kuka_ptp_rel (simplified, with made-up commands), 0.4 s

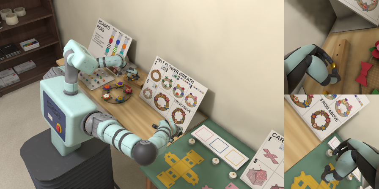R joints 76 118 -83 133 75 -38 57, 423 -386 111, 1 0 -100, 99 10 1, 21, tips 13 16 91, 14 63 91, 5 37 62. L joints 55 51 -36 88 80 -71 26, 623 217 28, 0 0 -100, -87 50 -1, 8, tips 14 -23 91, 15 -50 92, 5 -36 62. Torso joints 174. Base. Camera -312 -992 1253, 48 57 -66, 77 -64 0

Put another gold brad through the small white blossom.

R: GRIP(20.8)
L: PTP_REL {A1 0.84, A2 0.71, A3 0.19, A4 0.70, A5 1.15, A6 -1.25, A7 0.87}
L: GRIP(4.4)
L: SET_thumb({thumb_x 1.3, thumb_y -2.3, thumb_z -1.0})
L: SET_middle({middle_x 0.0, middle_y 0.1, middle_z -1.4})
